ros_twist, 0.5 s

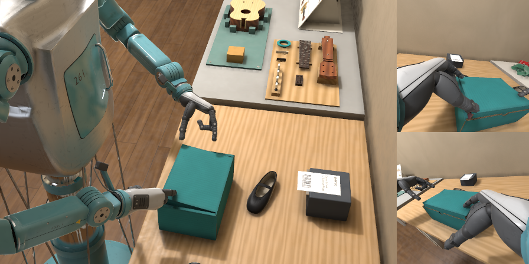R 299 -96 904, -11 78 -61, 99 10 -4, 68, tips 15 -12 123, 17 98 126, 7 43 74. L 378 121 926, 10 -82 -57, -99 -8 -7, 54, tips 15 4 125, 14 -88 127, 6 -44 74. Base. Camera 580 -946 1801, -15 77 -62, 98 19 0

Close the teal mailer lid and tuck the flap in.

right_twist: {linear: {x: -0.002, y: -0.002, z: -0.026}, angular: {x: 0.01, y: 0.20, z: -0.01}}
right_gripper: {position: 0.066}
right_thumb: {thumb_x: 0.000, thumb_y: 0.000, thumb_z: 0.000}
right_index: {index_x: -0.002, index_y: -0.001, index_z: 0.000}
right_middle: {middle_x: 0.000, middle_y: 0.000, middle_z: 0.000}
left_twist: {linear: {x: 0.034, y: 0.082, z: 0.080}, angular: {x: -0.36, y: 0.57, z: 0.57}}
left_gripper: {position: 0.047}
left_thumb: {thumb_x: 0.000, thumb_y: 0.003, thumb_z: 0.000}
left_index: {index_x: 0.000, index_y: 0.030, index_z: -0.001}
left_middle: {middle_x: 0.000, middle_y: 0.000, middle_z: 0.000}
cmd_vel: {linear: {x: 0.000, y: 0.000}, angular: {z: 0.000}}
